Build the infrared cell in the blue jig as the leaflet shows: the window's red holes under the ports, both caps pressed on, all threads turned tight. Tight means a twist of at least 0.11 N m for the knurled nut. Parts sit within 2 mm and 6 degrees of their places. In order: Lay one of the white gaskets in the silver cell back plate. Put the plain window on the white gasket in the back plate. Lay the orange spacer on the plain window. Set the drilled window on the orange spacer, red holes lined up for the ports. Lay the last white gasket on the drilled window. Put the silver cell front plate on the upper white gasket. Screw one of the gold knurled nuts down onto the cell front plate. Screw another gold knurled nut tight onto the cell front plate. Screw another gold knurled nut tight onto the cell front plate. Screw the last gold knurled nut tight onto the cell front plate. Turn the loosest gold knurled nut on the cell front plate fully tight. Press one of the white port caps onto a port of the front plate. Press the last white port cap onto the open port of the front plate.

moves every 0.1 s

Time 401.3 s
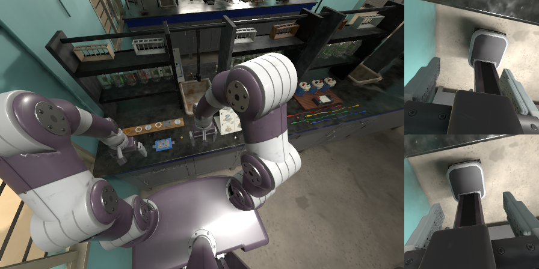C558 R507649333500600499597500525094e530538297 L424651314500600501597500526094e442539276

R501499499 L501499499
R501501499 L501501499
R501507499e500507500 L501507499e500507500
R500514499e500515499 L500514499e500515499
R500521499e500521500 L500520499e500521500
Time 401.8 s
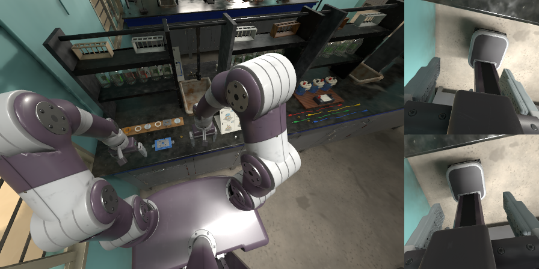C558 R507649333500600499597500525094e530537298 L424652314500600501597500526094e442538276

R500525499e498523503 L500525500e499523503
R501525499e498523503 L501525499e499523503
R501522499e500522500 L501522499e500522501
R501521499e500522500 L501521499e500522500
R501520499e500522500 L501521499e500522500
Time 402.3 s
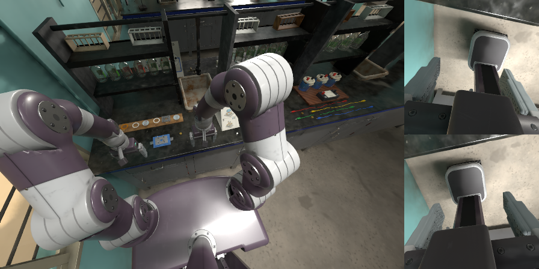C558 R507650333500600499597500525094e529537299 L424653314500600501597500526094e441538277

R501521499e500522500 L501521499e500521500
R500521499e500522500 L501520499e500521500
R500520499e500521499 L500519499e501521499
R501520499e500521499 L500520499e500521499
R501518499e501520498 L501519499e501521498
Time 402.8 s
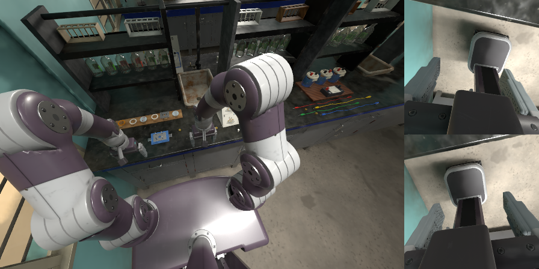C558 R507650333500600499597500525094e529537299 L424653314500600501597500526094e441538277

R501513499e503518495 L501513499e502518495
L501505499
R500501499
hold
hold
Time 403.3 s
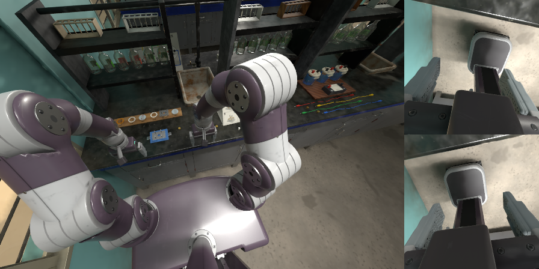C558 R507649333500600499597500525094e530538298 L424651314500600501597500526094e442539276

hold
hold
B506503500
B518509500
B531515500
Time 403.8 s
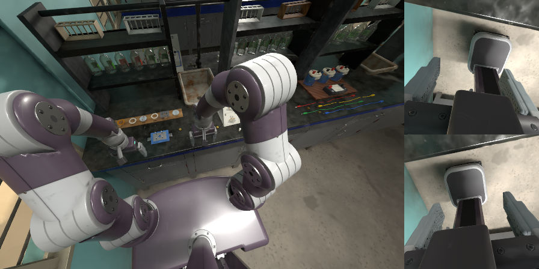C557 R506648334500600500597500525094e529538298 L424650315499600501597501526094e441539277

B542520501
B551524501
B555526501
B554526500
B549524500
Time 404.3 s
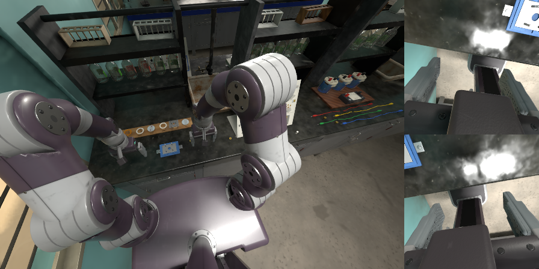C558 R507649333500600499597500525094e532538294 L425651314500600500597500526094e444539272

B540520500
B529514501
B516508501
hold
R504499497 L503498497
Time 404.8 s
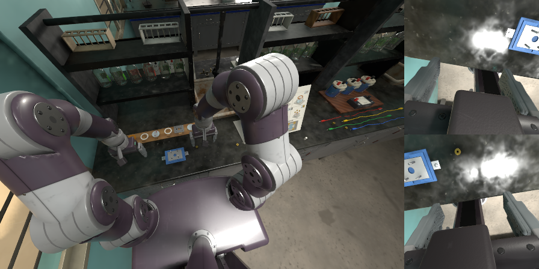C558 R508649332500600499597500525094e531537296 L425651313500600501597500526094e443538274

hold
hold
hold
hold
hold
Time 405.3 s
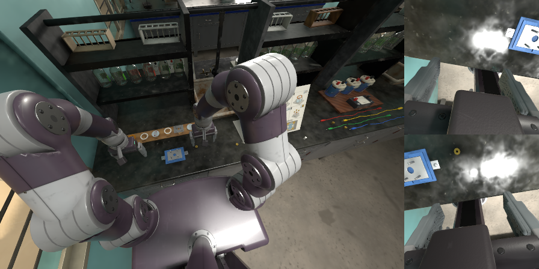C558 R507649333500600499597500525094e530538297 L424651314500600501597500526094e442539275

hold
R511499499 L504502505500500500472
R523499502 L507506515
R539500506 L513512530
R550500507501500500500 L518517543
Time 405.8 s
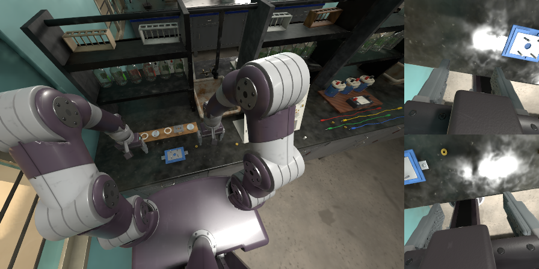C558 R518649335499600499597501525094e534537298 L428655324500600500597500526066e442541282

R546500505 L521520550500500500500
R532499503 L522521552
R516499501 L522522553
L522523554
R501499499 L521522555
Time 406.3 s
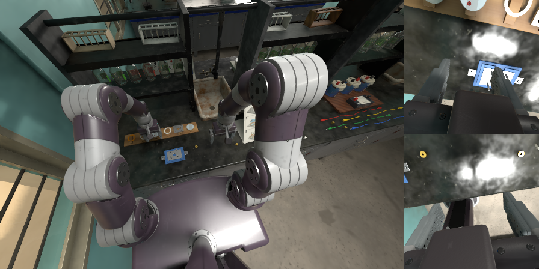C558 R529649336499600500597501525094e539536296 L439667351500600499597501526066e445556304

L521522554
L521521552
L520520547
L515515536
L509509523
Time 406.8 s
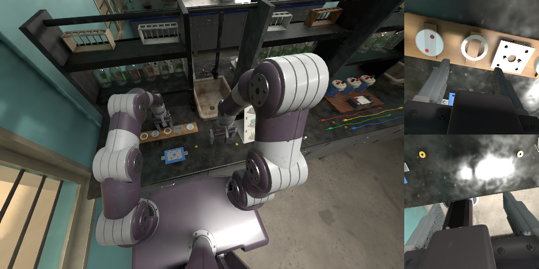C558 R529649336500600500597500525094e539536296 L448676375500600499597500526066e450576319

L504503510
hold
L500499500
hold
hold
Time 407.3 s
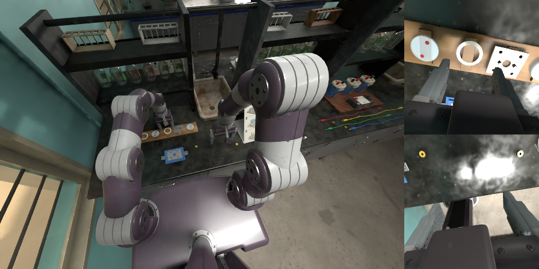C558 R529649336500600500597500525094e539536296 L449677377500600500597500526066e451579321

hold
hold
R500499498 L500498498
hold
hold
hold
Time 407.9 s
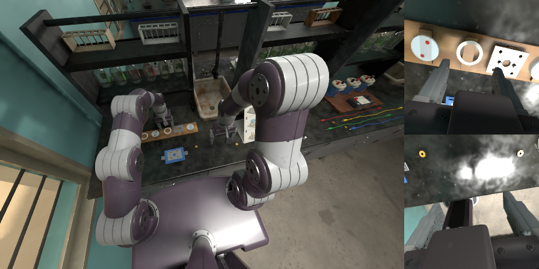C558 R529649336500600500597500525094e539536296 L449677377500600500597500526066e451578321

L498507500
L496516501
L496521502
L497521502500501500500
L498518501
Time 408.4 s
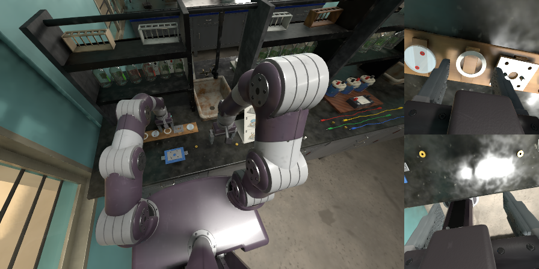C558 R529649336500600500597500525094e539536296 L447686378500600499597500525066e450585323

R500499498 L499515499500500500500
L500508499
hold
hold
hold
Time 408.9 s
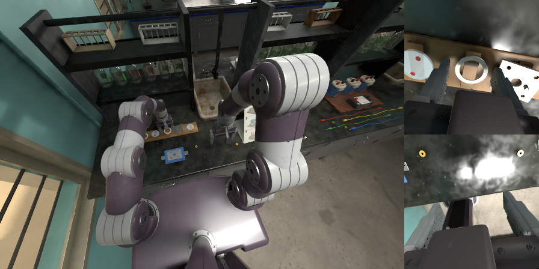C558 R529649336500600500597500525094e540536296 L447689378500600500597500525066e450588324

hold
hold
L500500499500500500479
hold
hold
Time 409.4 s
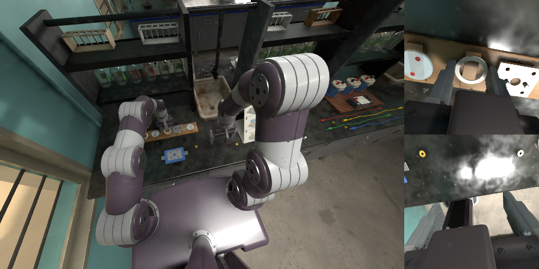C558 R529649336500600500597500525094e539536296 L447689378500600499597500525049e449588324

L500499499
L500494499
L500486499500500500496
L501477496
L503469491
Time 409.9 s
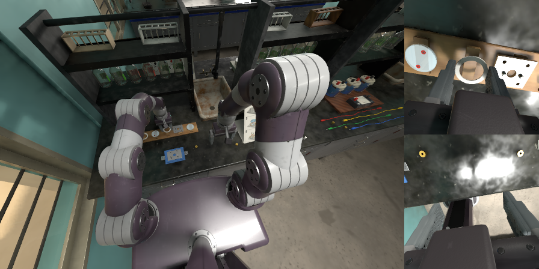C558 R529649336500600500597500525094e540536296 L448683377500600500597500525049e450584323

L508472478
L515485459
L520496445
L522501439
L522502438499500500500
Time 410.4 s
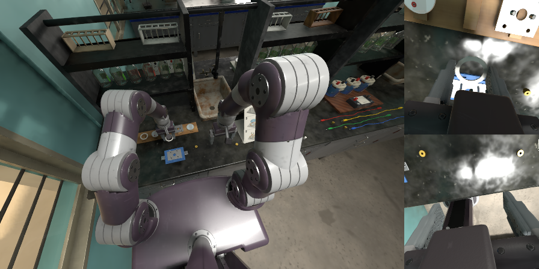C558 R529649336500600500597500525094e539536296 L457678354500600500597500525049e454567313

L521503440
L517503449
L512502464
L507501479
hold
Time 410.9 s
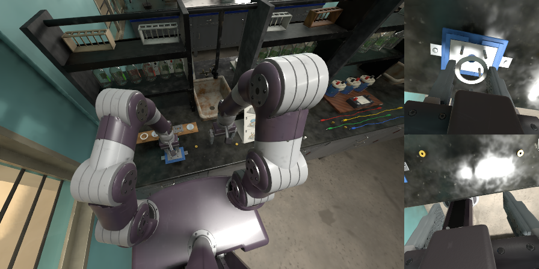C558 R529649336500600500597500525094e539536296 L464679335500600500597500525049e460559305

hold
L500499499
hold
L500501498
L500506499
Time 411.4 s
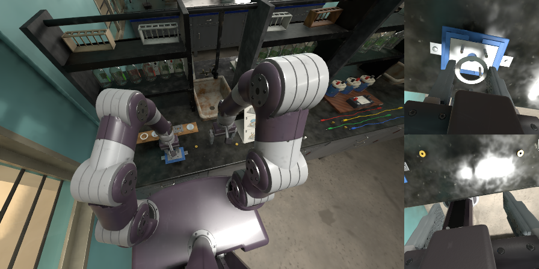C558 R529649336500600500597500525094e539536296 L464680335500600499597500525049e460560305

L500510499
L500511499
L500510499501500500500
L500511499
L500511499
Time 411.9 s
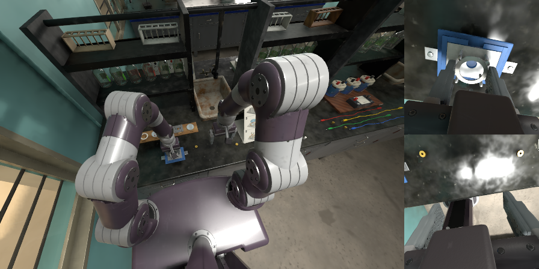C558 R529649336500600500597500525094e539536296 L464686335500600500597500525049e460564308

L500511499
L499509499
L500506499
L500503499
L500501499
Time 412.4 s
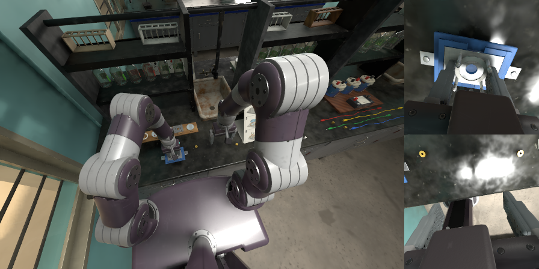C558 R529649336500600500597500525094e539536296 L464690335500600500597500525049e461567310

hold
hold
R495502505500500500472 L500499499500500500510
R488507512 L500498499500500500509
R478514524 L500490500
R470519534 L499481499
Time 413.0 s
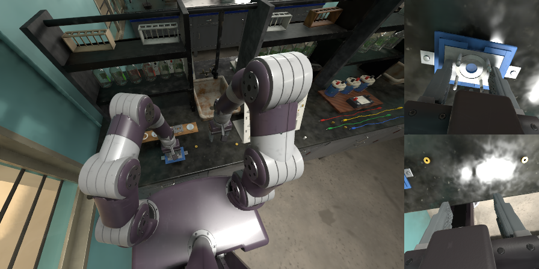C558 R524652342500600499597500525066e536539303 L464688335500600500597500525058e460566310

R465522540501500500500 L496471498
R462523542 L489465496
R461524542 L470471491
R462525543 L451481485
R461525544 L440488482
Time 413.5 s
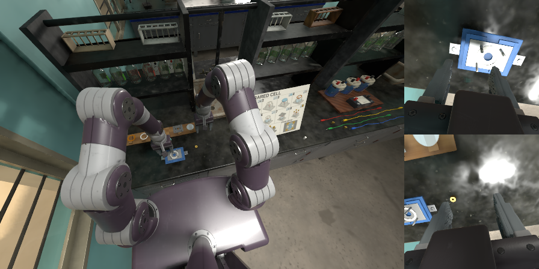C558 R505664364501600499597499525066e523555323 L452674331500600500597500525058e452555300

R461524544 L436489482
R463523542 L435490481
R467521538 L435490480
R476516529 L437490481
R485510518 L442490483500500501500
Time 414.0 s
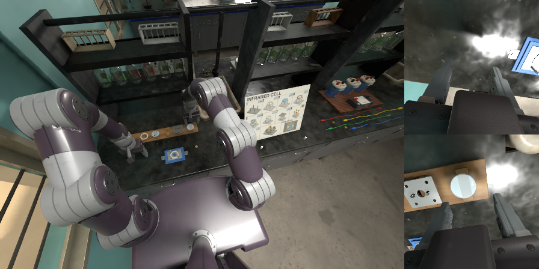C558 R488676383501600499597499525066e513576336 L419669322501600501597499525058e433551291

R493504508 L456493486
L471495490
R501499500 L486497495
hold
L500500499
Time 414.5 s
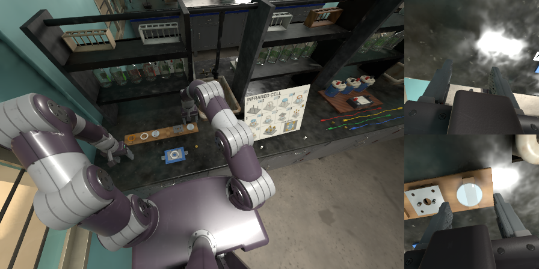C558 R485677386500600500597500525066e512579337 L405667318500600500597499525058e426551287

hold
hold
hold
hold
L502499499
R502499500
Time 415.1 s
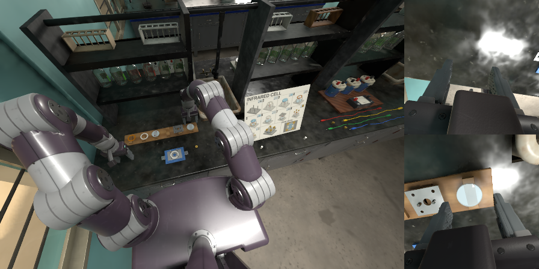C558 R485677386500600500597500525066e512579337 L405667318500600500597500525058e426551287

hold
R501499499
hold
R500503498
R499510496
R499516495
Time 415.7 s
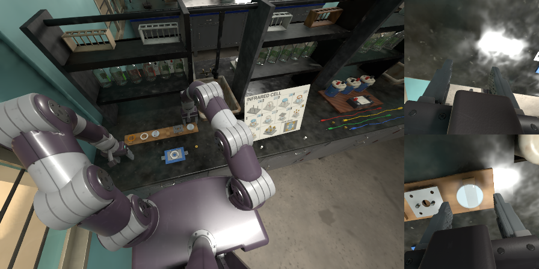C558 R485680385500600500597500525066e511580337 L405667318500600500597500525058e426551287

R499519495
R500519496
R500516497
R500510498
R501504499
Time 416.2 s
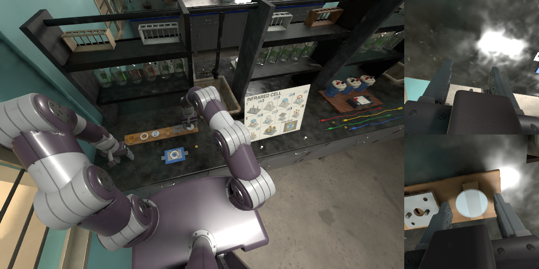C558 R485688384500600500597500525066e510585338 L405667318500600500597500525058e426551287

hold
R501499499
hold
R501499499500500501479
R501499500
hold
